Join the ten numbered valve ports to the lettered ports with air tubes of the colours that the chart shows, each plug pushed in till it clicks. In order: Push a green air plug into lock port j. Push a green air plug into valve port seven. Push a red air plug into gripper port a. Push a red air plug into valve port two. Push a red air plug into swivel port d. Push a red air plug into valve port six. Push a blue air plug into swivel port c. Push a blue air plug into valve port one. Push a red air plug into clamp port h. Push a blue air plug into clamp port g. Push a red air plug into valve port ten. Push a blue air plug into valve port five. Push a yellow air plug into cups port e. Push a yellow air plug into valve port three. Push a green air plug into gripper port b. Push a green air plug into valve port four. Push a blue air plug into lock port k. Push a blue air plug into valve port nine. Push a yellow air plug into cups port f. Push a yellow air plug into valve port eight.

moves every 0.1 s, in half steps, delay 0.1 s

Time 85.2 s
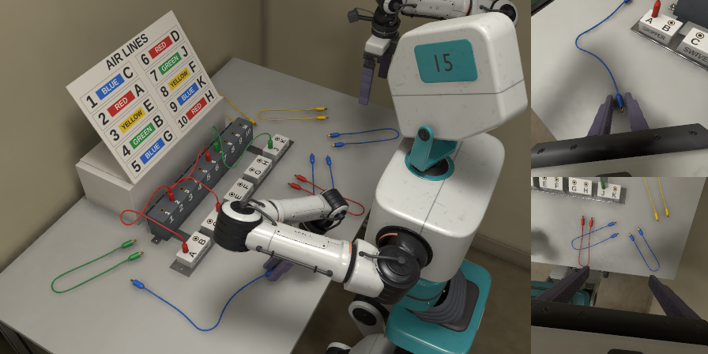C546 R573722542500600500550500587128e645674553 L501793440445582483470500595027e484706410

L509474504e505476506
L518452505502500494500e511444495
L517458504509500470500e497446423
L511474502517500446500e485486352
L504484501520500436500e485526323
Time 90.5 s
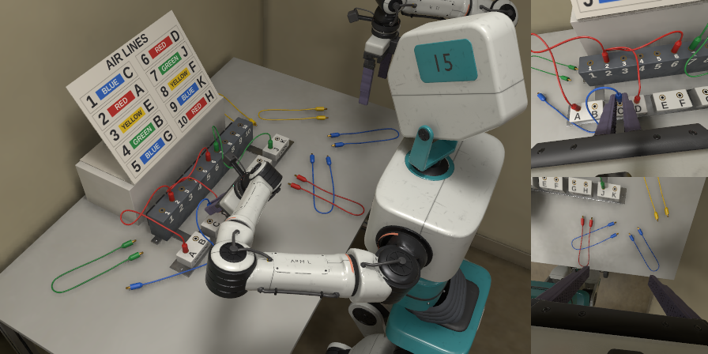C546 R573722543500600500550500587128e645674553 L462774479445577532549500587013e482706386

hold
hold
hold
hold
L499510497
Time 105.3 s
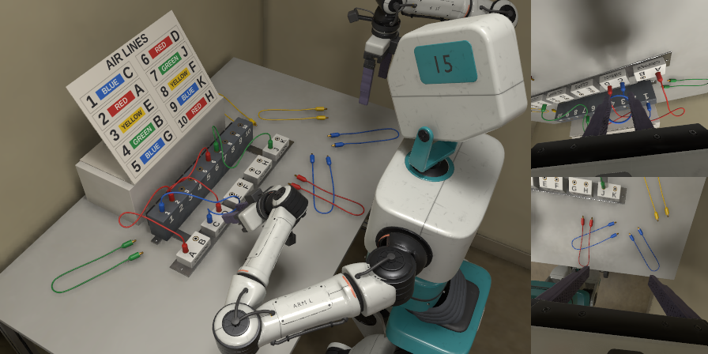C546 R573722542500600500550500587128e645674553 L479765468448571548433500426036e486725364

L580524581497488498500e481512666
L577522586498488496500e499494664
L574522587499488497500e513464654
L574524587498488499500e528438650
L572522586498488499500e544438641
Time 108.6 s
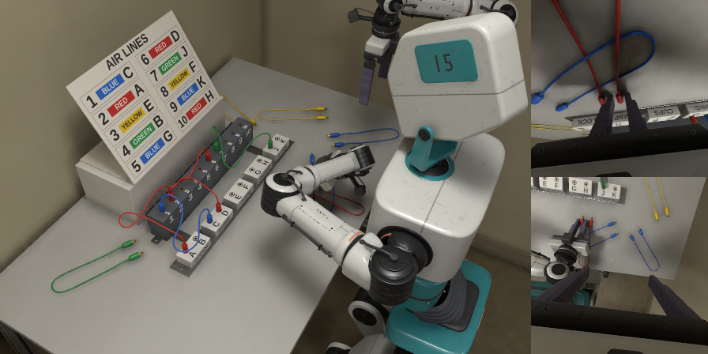C546 R573722542500600500550500587128e645674553 L521793518441574532452500412024e507725448

hold
hold
hold
hold
L497480501494506501500
L497458501489514505500
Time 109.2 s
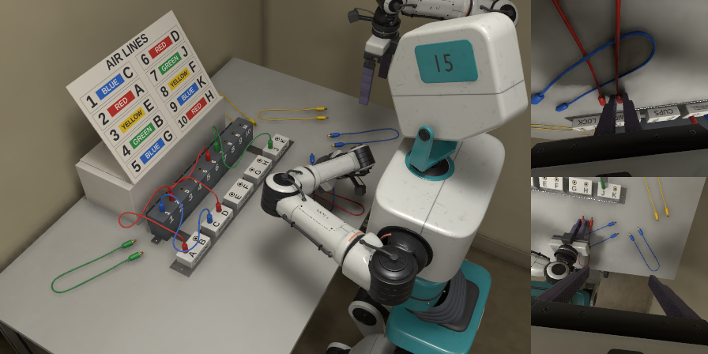C546 R573722542500600500550500587128e645674553 L522793518441574532452500412014e507725448

L496448502479528513500
L494452505469540520500
L490458508463548523500
L489464509460550523500
L486466510460550523500
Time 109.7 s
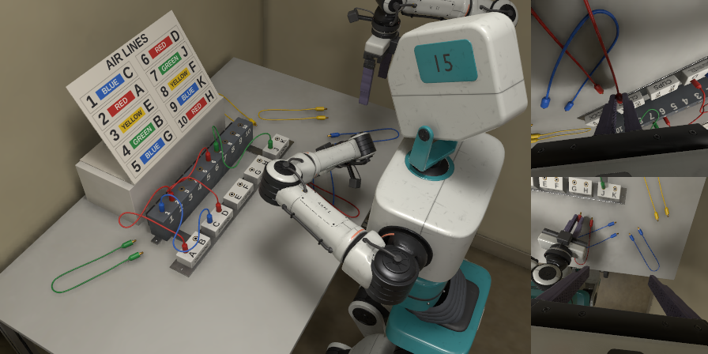C546 R573722542500600500550500587128e645674553 L520781519441573533431474433014e507713447

L486470510460550523500
L485472511461550525500
L483474515461550525500
L481476514459548525500
L481480514459548525500
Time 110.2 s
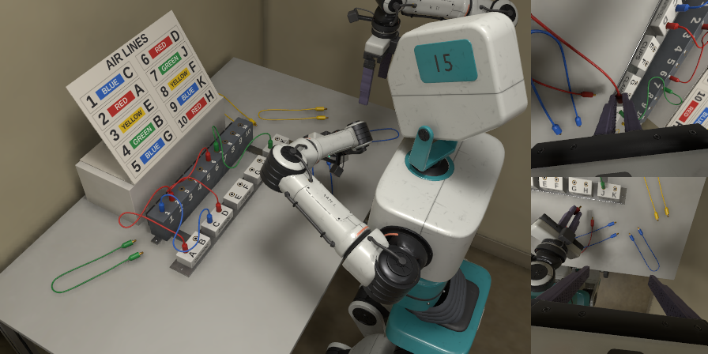C546 R573722542500600500550500587128e645674553 L516773522439572534421440486014e508702447

L480482515459550525500
L480482515459550525500
L479484517459548525500
L476486517459548525500
L476488517459548525500
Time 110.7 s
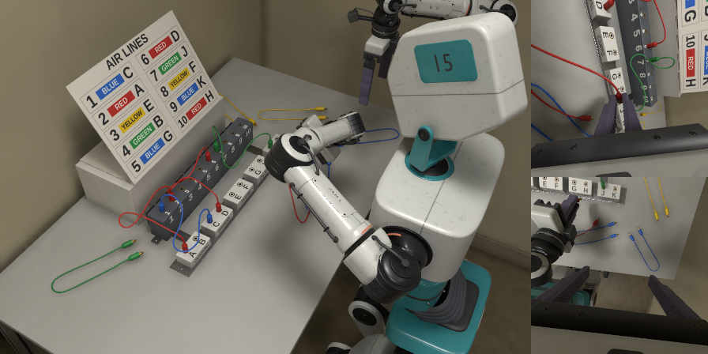C546 R573722542500600500550500587128e645674553 L510768526438570534445429545014e511694446

L476490517459548525500
L475492519458548527500e502500501
L474496521458548527500e496512502
L474500521458548527500
L471502521458548527500e498512503
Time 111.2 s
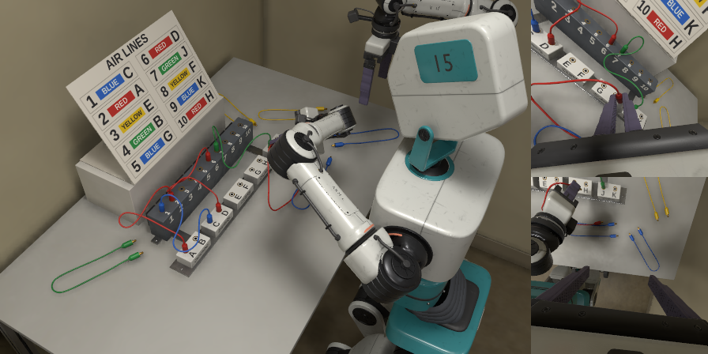C546 R573722542500600500550500587128e645674553 L504766532436569535491448585014e512693447

L471508521458548527500e495520504
L471516521459546525500e492528504
L478526519459544525500e494534508
L484536513465538522500e494538508
L490546508478524514500e494544508
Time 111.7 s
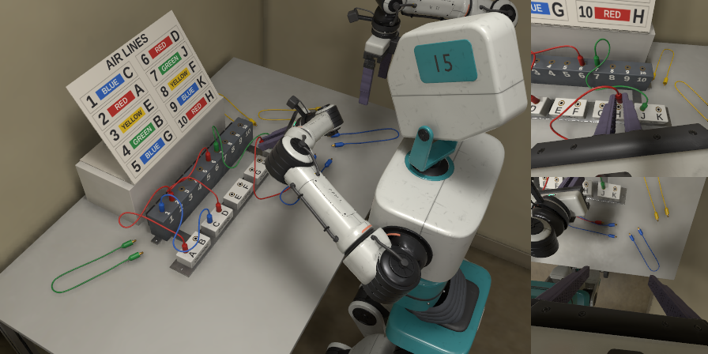C546 R573722542500600500550500587128e645674553 L496769537436567536539489591014e511699448

L495548504e495542507
L499530502
hold
hold
L501508498
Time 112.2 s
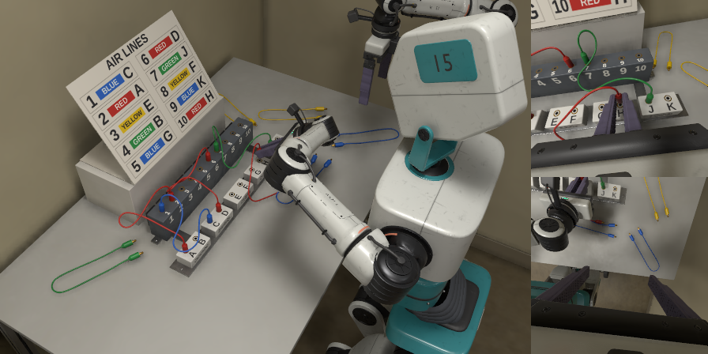C546 R573722542500600500550500587128e645674553 L495778539435567537549500587014e510707450

L501516496
L501518498
L501516498
hold
hold
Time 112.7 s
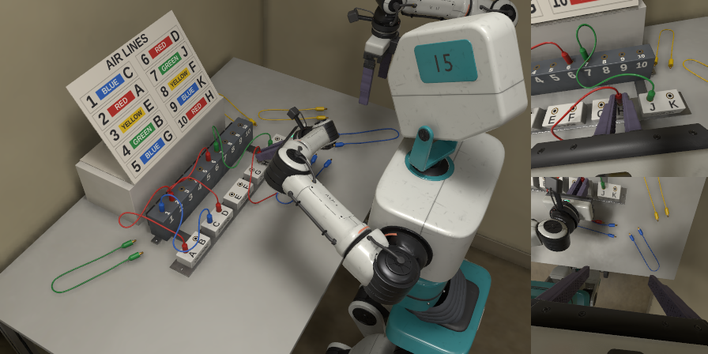C546 R573722542500600500550500587128e645674553 L495781538435566537549500587014e510708450

hold
L502516501
L502526501e496526499
L502528501e492534497
L502534501e496530499
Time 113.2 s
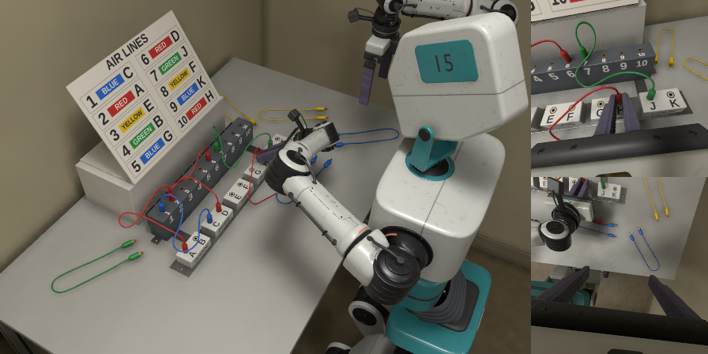C546 R573722542500600500550500587128e645674553 L495783538434565537549500587014e510710450

L503528499e495522497
L503524499e495516497
L503510499e497502498
L503496499e496488495
L503492499
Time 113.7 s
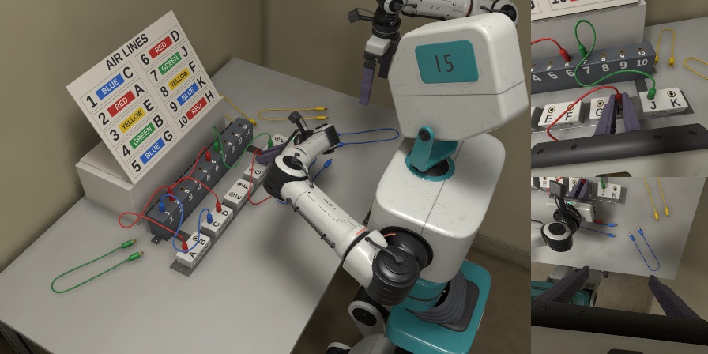C546 R573722542500600500550500587128e645674553 L495783538434565537549500587014e509713450

hold
hold
L501498498
hold
hold
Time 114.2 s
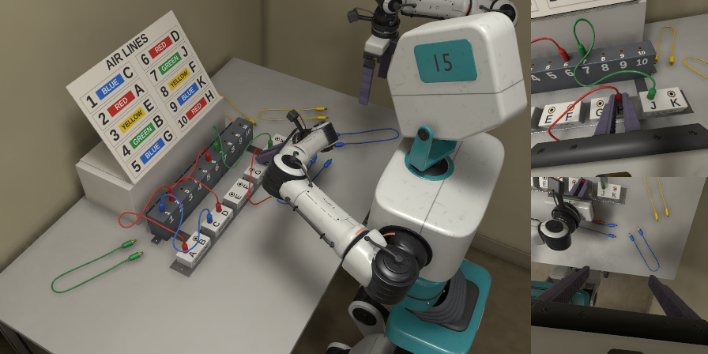C546 R573722542500600500550500587128e645674553 L495783538435567537549500587014e509712449

hold
L500500500
hold
hold
hold
L500500500500500500514
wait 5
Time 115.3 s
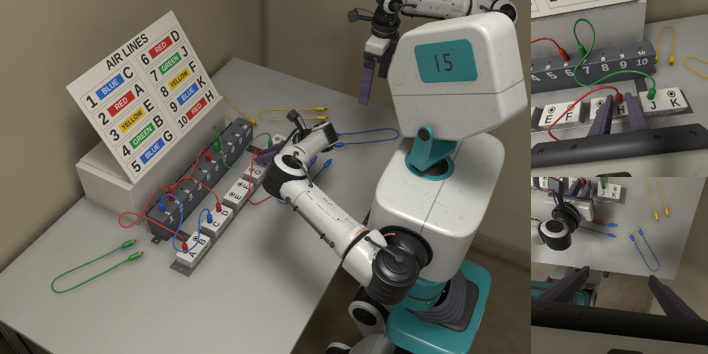C546 R573722542500600500550500587128e645674553 L495783538435567537549500587028e509712449

L504494498
L518470491498500499500
L536446483501500496500
L553436483505496489500
L562442484512488482500
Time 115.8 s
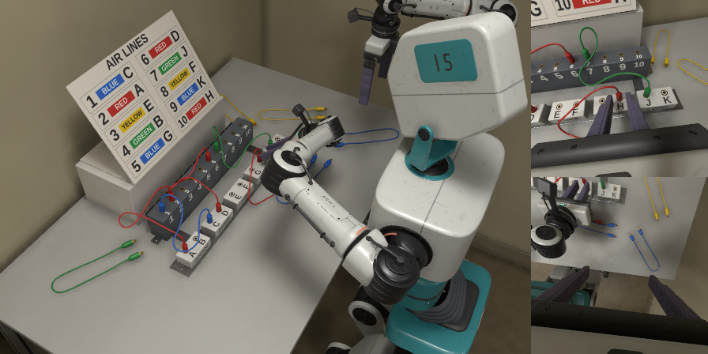C546 R573722542500600500550500587128e645674553 L500775536437568537549498587028e508708448

L560466490528478473500
L553490497541470465508
L545506502543466462500
L542512507543466462500
L540512508543466459500
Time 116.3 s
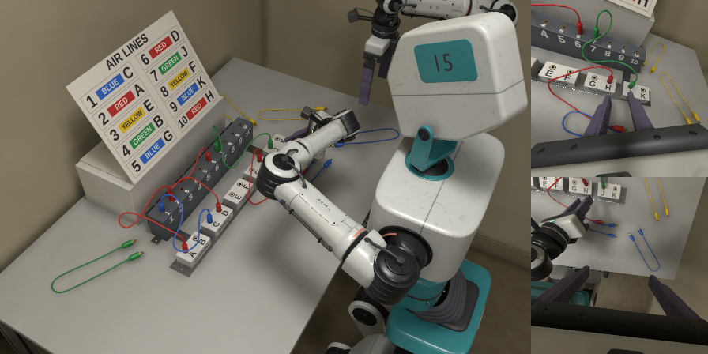C546 R573722542500600500550500587128e645674553 L515770534448572545520459589036e505707445

L538512509541466458500
L536512508539466457500
L538512509538466455500
L535512509534466453500e490564486
L535512509533466452500e493564486
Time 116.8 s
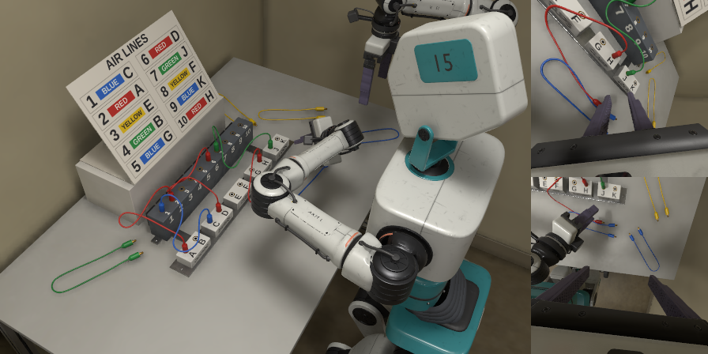C546 R573722542500600500550500587128e645674553 L525773536461572557470431566036e501719442

L535512509531466451500
L537512510529466450500
L537512510528468449500
L538512509526468448500
L538512509524468446500
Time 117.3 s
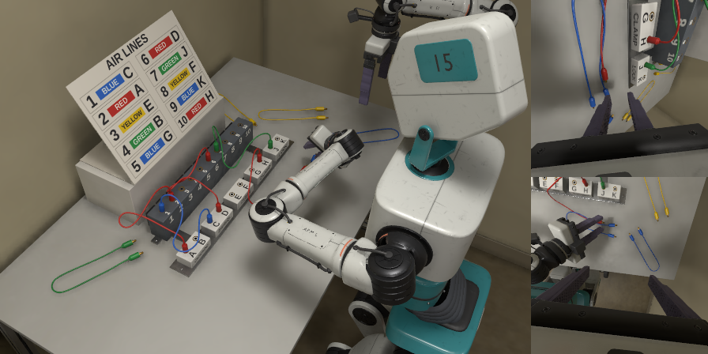C546 R573722542500600500550500587128e645674553 L535776539476570567423444531036e501736439

L541514511523468445500
L541516511520470446500
L541516511517474446500
L537514510513478456500
L530512509510482468500
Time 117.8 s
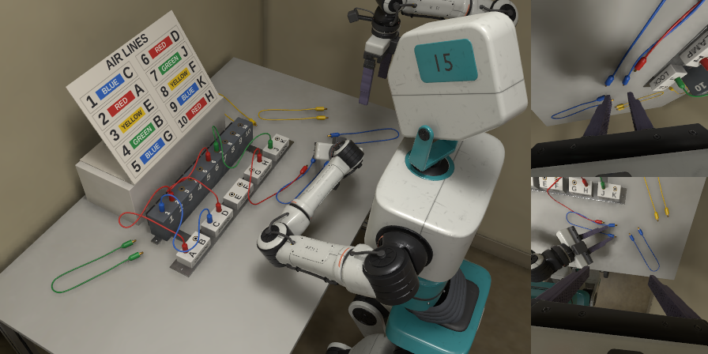C546 R573722542500600500550500587128e645674553 L546780542491566575401489499036e507754434

L518506505505490482500
hold
hold
L500502500499504502500
L497502498497516501500
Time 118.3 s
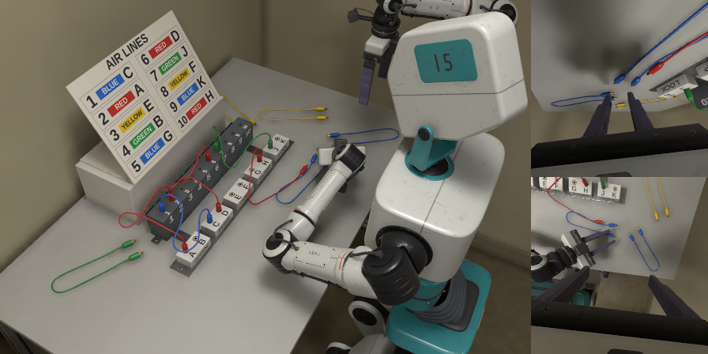C546 R573722542500600500550500587128e645674553 L549781542494564576400500492036e510760434

L493502495497530501500
L492502494496544499500
L493500495496554499500
L493498495500558500500
L492498494503558499500
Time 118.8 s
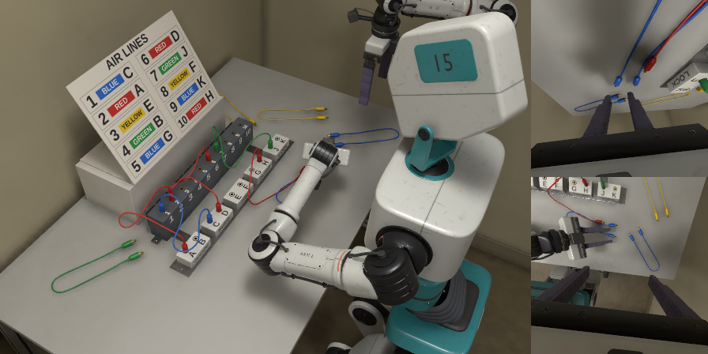C546 R573722542500600500550500587128e645674553 L548782541521567571404500529036e502754428

L492498494504550498500
L493498495505538496500
L497498498504522498500
hold
hold
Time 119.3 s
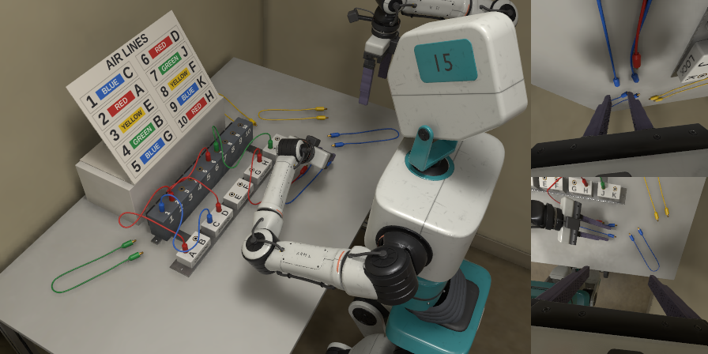C546 R573722542500600500550500587128e645674553 L546781540546564562420500559036e498750426

hold
hold
hold
L507518505500500500488
L510536510
L511544512
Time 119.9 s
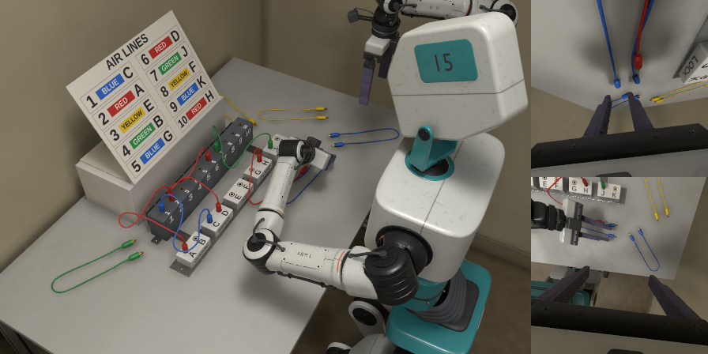C546 R573722542500600500550500587128e645674553 L547784541546564562420500560036e499750427

L508544510
L504536505
L502524501
L500512500
hold
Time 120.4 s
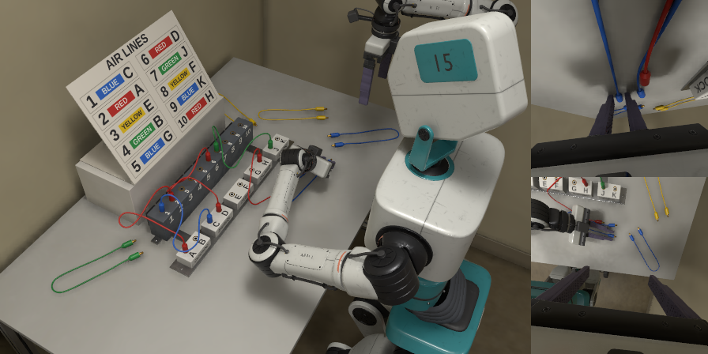C546 R573722542500600500550500587128e645674553 L548793543546564562420500560024e502755428

hold
L498506499499500502476
hold
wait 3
L496506502
hold
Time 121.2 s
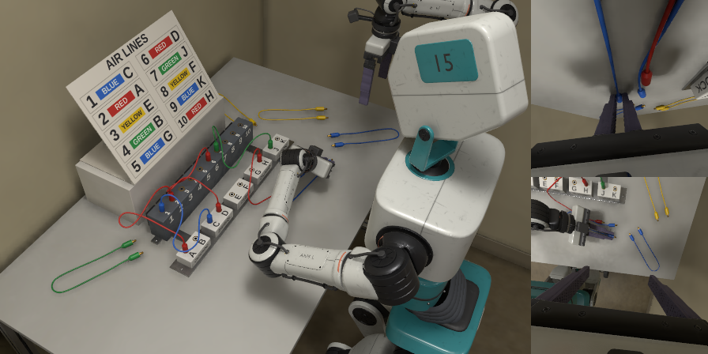C546 R573722542500600500550500587128e645674553 L549793542546564562420500560013e502755428

hold
L494476501501500506500
L488446499502502516500
L474428492505510535500
L457432485508518552500
L443446481507522561500
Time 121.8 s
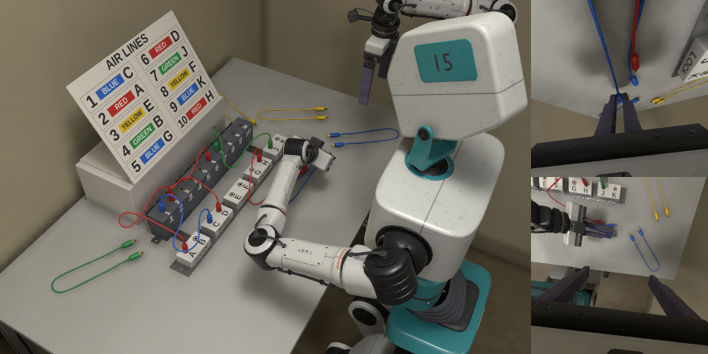C546 R573722542500600500550500587128e645674553 L546783542539569562423488562013e498747429

L437460479503524563500
L435468478499526565500
L435474478495526564500
L436476480492526562500
L438478482487528561500
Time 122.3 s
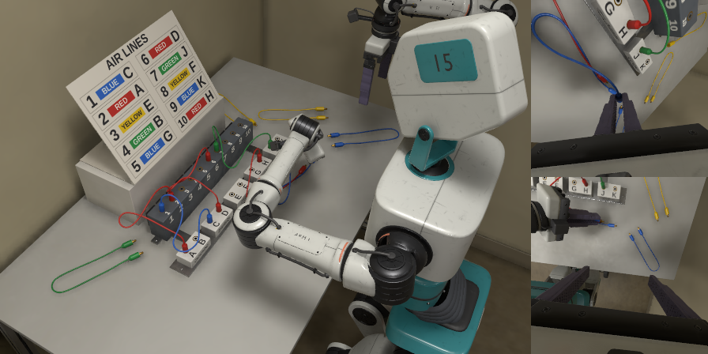C546 R573722542500600500550500587128e645674553 L529772536507581558459449576013e492727429

L438480482483530561500
L435482482481528560500
L434486484478528557500
L430488486473528557500
L424494487468528553500
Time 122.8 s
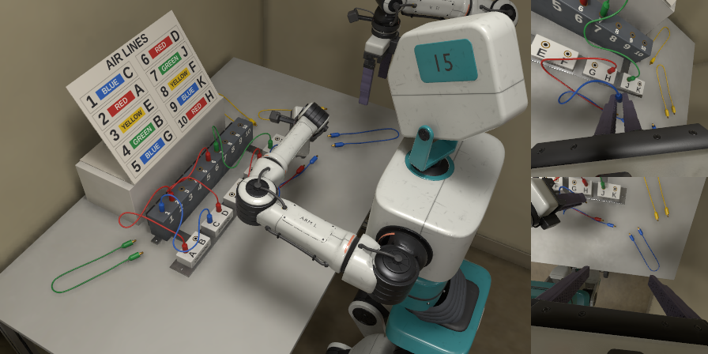C546 R573722542500600500550500587128e645674553 L511767531474584548512453588013e494711432

L423502489467528552500
L427524489465526548500
L438544492467522541500
L462554496480512525500
L487552498
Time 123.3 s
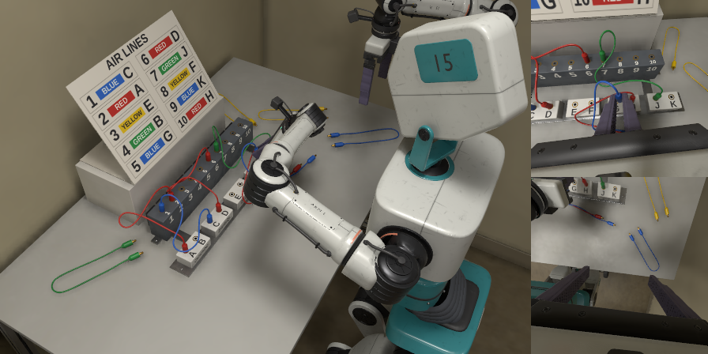C546 R573722542500600500550500587128e645674553 L491771529446578533548496588013e499704438

L498532499
hold
hold
hold
L500500500
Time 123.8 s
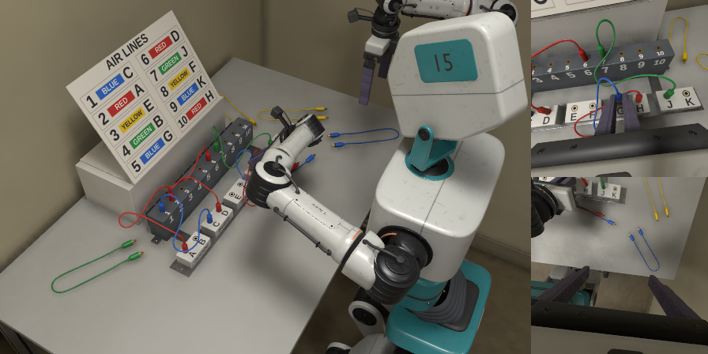C546 R573722542500600500550500587128e645674553 L489778528444576532549500587013e500708440

L500504500
L499512497
L499520497
L499520497
L500514500
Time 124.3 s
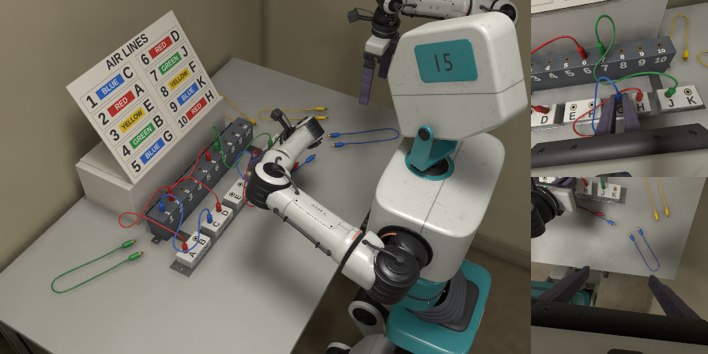C546 R573722542500600500550500587128e645674553 L489781528444576532549500587013e500709440

hold
L503508499
hold
hold
L503514499
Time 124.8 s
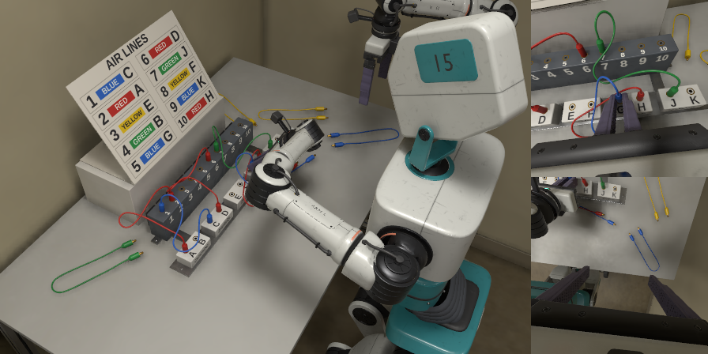C546 R573722542500600500550500587128e645674553 L489782528443576532549500587013e500710440

L503524499
L503530499
L503534499
hold
L506524499
